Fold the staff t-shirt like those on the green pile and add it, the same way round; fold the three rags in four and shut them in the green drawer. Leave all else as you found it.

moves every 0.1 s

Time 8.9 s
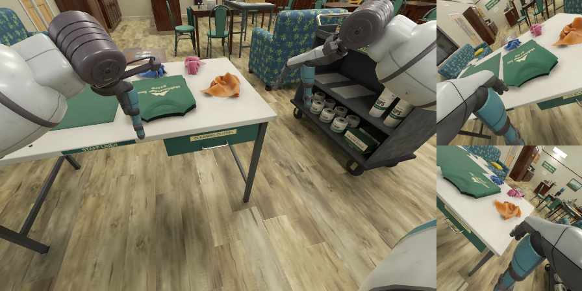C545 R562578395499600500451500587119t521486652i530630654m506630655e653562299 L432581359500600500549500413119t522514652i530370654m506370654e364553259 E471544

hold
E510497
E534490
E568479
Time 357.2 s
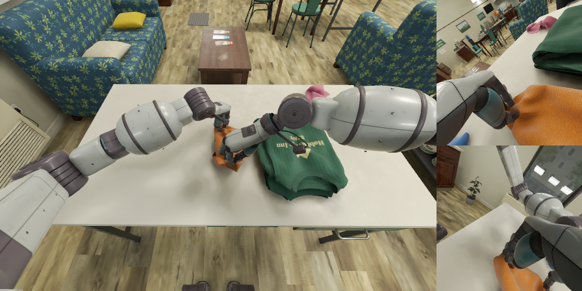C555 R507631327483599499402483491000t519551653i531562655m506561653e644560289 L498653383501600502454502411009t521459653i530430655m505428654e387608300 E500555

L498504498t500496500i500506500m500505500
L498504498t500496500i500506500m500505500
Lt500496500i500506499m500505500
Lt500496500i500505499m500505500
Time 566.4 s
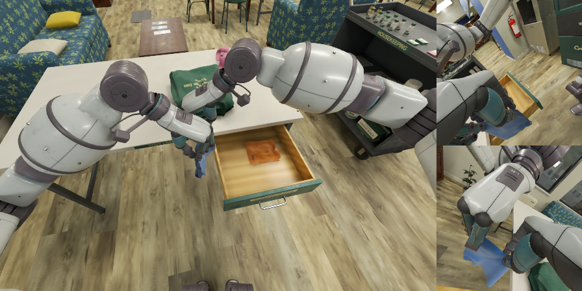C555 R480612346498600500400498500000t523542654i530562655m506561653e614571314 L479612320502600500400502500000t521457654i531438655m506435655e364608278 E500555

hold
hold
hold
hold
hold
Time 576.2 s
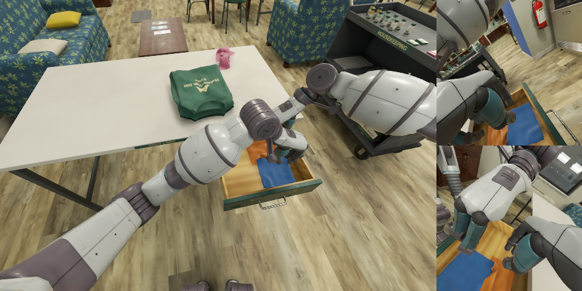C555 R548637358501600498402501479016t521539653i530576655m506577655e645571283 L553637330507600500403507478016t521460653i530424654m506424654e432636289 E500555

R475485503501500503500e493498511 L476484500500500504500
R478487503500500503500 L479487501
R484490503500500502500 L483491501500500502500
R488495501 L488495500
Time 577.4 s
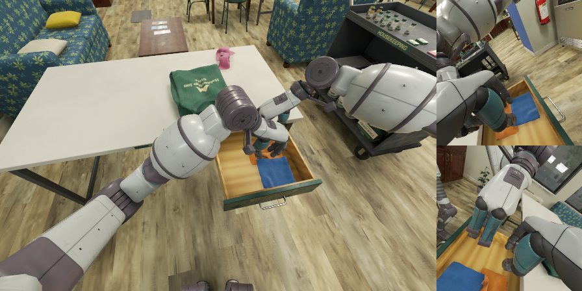C555 R540628357496600500400496494027t521534653i530582655m506582655e645569283 L534628332504600501404504472028t521466653i530418654m506418654e420633290 E500555

R508485493500517501500 L460487505500493499500m500498500
R507487495500517502500 L459488507500493499500
R507489498501517502500e515487480 L459489508500493500500
R507489499501517501500 L459490508500493500500
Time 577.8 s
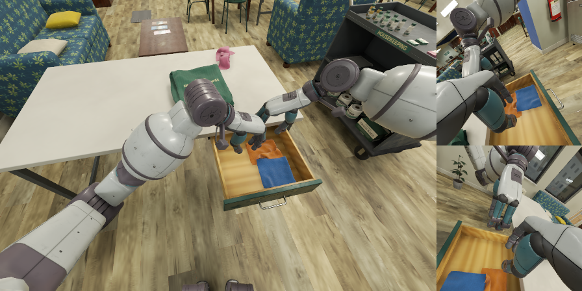C555 R543622355495600502402494519030t521533653i530583655m506584655e652564274 L517623334505600502408505462030t521467653i530416654m505417654e406631286 E500555

R507490500500517501500 L460491508500493500500
R506491500500518502500 L459493508500492499500
R506493501501518502500 L458494509501492499500
R506494502502517502500 L458495509501493500500
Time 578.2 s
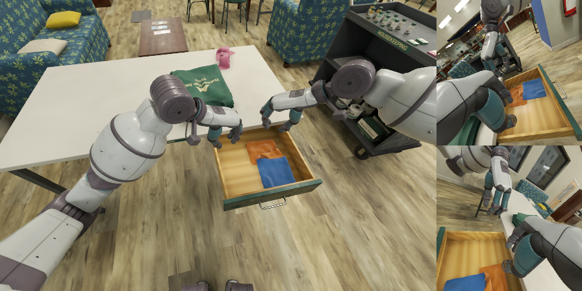C555 R546619356493600503411492544030t521533653i530583655m506584655e656560267 L499620338506600504413507452030t521467653i530416654m505417654e392629280 E500555

R506494505502517502500 L459496511501493500500
R505495508502517502500 L459496511501492499500e473494480
R504496512503517502500 L458497511500492499500e474494479
R502496515503517502500 L457497512500492499500e473492480
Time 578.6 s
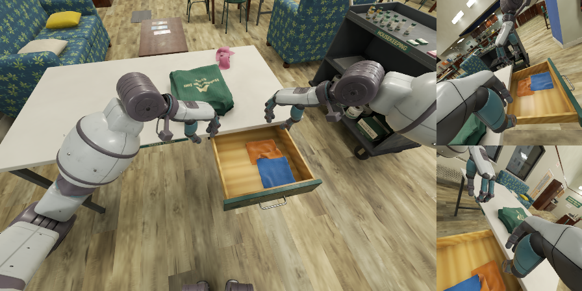C555 R548617360491599509425488565030t521533653i530583655m506584655e658559263 L481618343507600505419509443030t521467653i530416654m505417654e380627272 E500555

R502496518502517501500 L457498513501492500500e473491481
R501496521502517501500 L457497514501493500500e474490481
R501496525503517501500 L457497515501493499500e476490480
R501497527503517502500 L457498515501492499500
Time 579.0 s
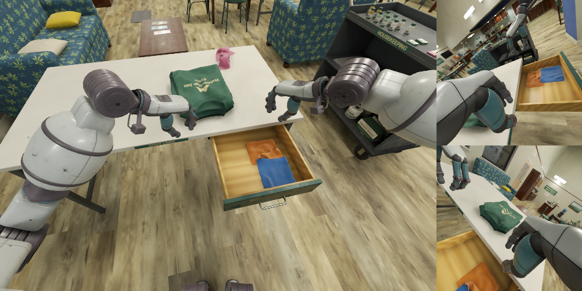C555 R549615370492599513444484582030t521533653i530583655m506584655e657561266 L463617349508599507426511434030t521467653i530416654m505417654e369623263 E500555

R500498529503517502500 L457499514501492499500
R499498531503517501500e489510519 L457499515501492500500
R499499530503516501500 L460499515501493500500
R499499527502514501500 L466499513501494500500
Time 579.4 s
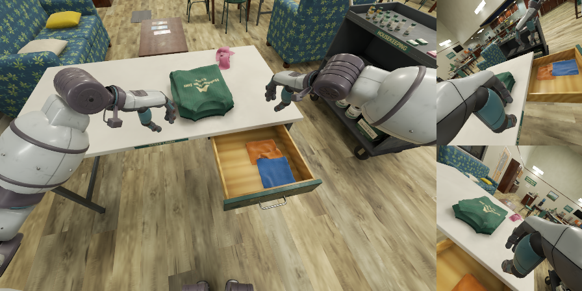C555 R549614382493598518466480592030t521533653i530583655m506584655e652565273 L445616355508599510433513426030t521467653i530416654m505417654e360618255 E500555

R499501521501511500500 L474500510501495500500
R499500515502507500500 L482500506
R500500507 L491500503500499500500
R500500502
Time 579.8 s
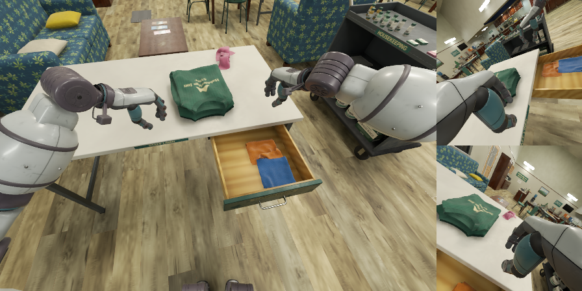C555 R548614388494598520474479594030t521533653i530583655m506584655e649569277 L439616358509599510436513424030t521467653i530416654m505417654e357616252 E500555

R500500500500501500500
hold
hold
hold
B501502500
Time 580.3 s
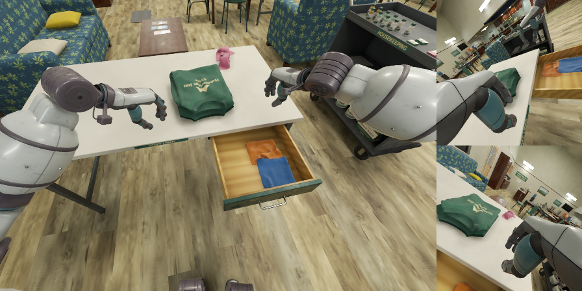C555 R548614388494598520475479594030t521533653i530583655m506584655e649569278 L439616358508599510436513424030t521467653i530416654m505417654e357616252 E500555

B504507500
B506512500
B509517500
B511521500
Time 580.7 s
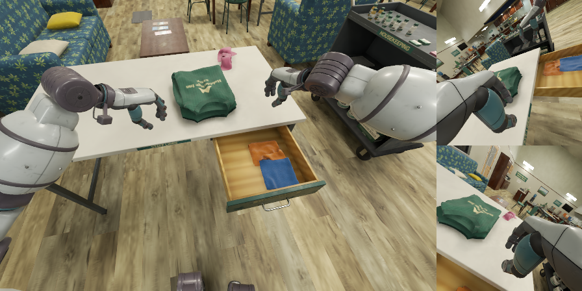C555 R548614388494598520475479594030t521533653i530583655m506584655e648569278 L438616358508599510436513424030t521467653i530416654m505417654e356616252 E500555

B513525501
B515529501
B517532500
B518534500
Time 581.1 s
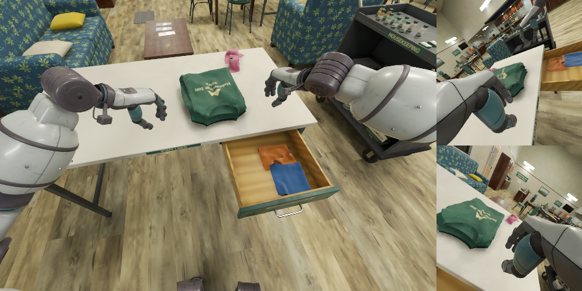C555 R548614388494598520475479594030t521533653i530583655m506584655e648569278 L438616358508599510436513424030t521467653i530416654m505417654e356616253 E500555

B519536500
B519537501
B519537501
B519537501
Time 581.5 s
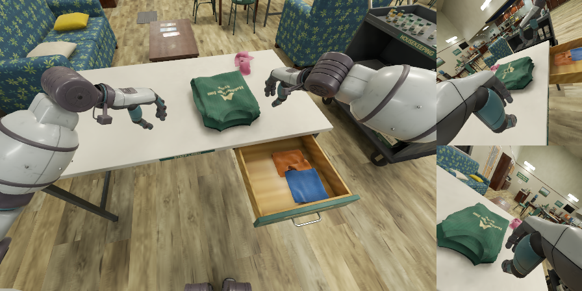C555 R548614388494598520475479594030t521533653i530583655m506584655e649569278 L439616358508599510436513424030t521467653i530416654m505417654e357616252 E500555

B519537500
B519536500
B518533500
B516530501
